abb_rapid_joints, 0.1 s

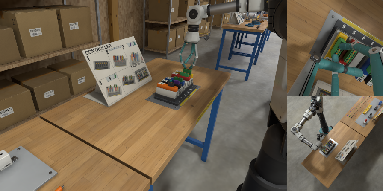R joints 76 106 -89 92 -87 77 95, 291 -645 993, 0 0 -100, 35 94 0, 44, tips 0 53 154, 14 8 199, -13 8 199. Torso joints 454. Base. Camera 288 504 1398, 20 -86 -48, -97 -24 2
MoveAbsJ [76.3,106.4,-89.0,91.7,-86.7,77.5,95.4], vmax, fine, tool0;
g_MoveTo 43.7;
Set_thumb [0.0,53.1,153.9];
Set_index [14.1,7.9,199.1];
Set_middle [-13.5,7.7,199.4];
Set_torso [454.5];
Set_base [0.0,0.0,0.0];

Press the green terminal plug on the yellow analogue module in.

MoveAbsJ [75.9,106.2,-89.8,91.3,-86.5,76.2,95.1], vmax, fine, tool0;
g_MoveTo 43.3;
Set_thumb [0.0,53.4,153.5];
Set_index [13.7,7.7,199.0];
Set_middle [-13.3,7.5,199.3];
Set_base [-0.1,0.0,0.0];
